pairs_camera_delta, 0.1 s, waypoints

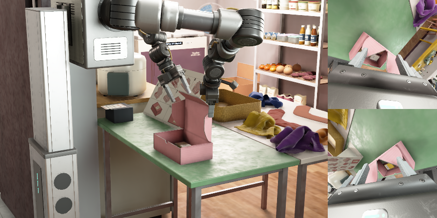R 184 -9 2007, 1 71 70, 0 70 -71, 78. L 73 -60 2206, 44 90 -5, 73 -39 -56, 80. Base. Camera 707, 0 -97 -24

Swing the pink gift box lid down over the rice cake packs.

R: position x=-8 y=+0 z=+13 | L: position x=+6 y=+8 z=-13 rotation rx=+0.0 ry=-0.3 rz=-0.1 | base forward=+0 left=+0 turn_left=+0.0
